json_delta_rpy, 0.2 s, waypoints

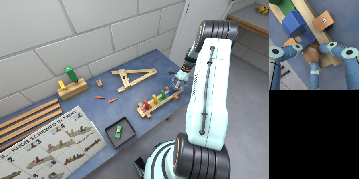R 321 -352 48, -14 31 -94, 42 -84 -34, 28, tips 0 -23 147, 16 10 145, -20 13 146. Base. Camera 34 172 760, 50 -30 -82, -51 -86 0

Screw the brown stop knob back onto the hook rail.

{"arm": {"position": {"x": -0.2, "y": 0.7, "z": 1.1}, "rotation": {"roll": 0.6, "pitch": 0.3, "yaw": -28.5}, "grip": 0.09, "thumb": {"thumb_x": 0.0, "thumb_y": 12.3, "thumb_z": -5.7}, "index": {"index_x": -10.6, "index_y": -7.3, "index_z": -5.9}, "middle": {"middle_x": 14.0, "middle_y": -11.0, "middle_z": -7.0}}, "base": {"forward": -0.2, "left": 0.0, "turn_left": 0.0}}
